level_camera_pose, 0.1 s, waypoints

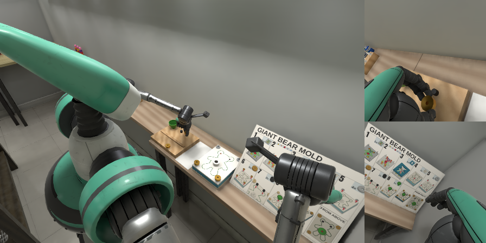R 248 440 259, 0 100 0, 83 0 55, 96, tips 15 -12 123, 21 106 124, 4 106 125, -13 107 122, -28 104 102. L 2 724 868, 0 100 0, 11 0 -99, 20, tips 15 -29 124, 24 -63 126, 6 -65 125, -10 -40 60, -21 -40 54. Base. Camera 810, -2 60 80, 100 3 0
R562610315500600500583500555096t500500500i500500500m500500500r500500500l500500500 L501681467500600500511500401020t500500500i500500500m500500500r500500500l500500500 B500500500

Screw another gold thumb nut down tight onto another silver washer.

L521679456500600500504500400006t501488497i499505498m500504499r500499497l500499498
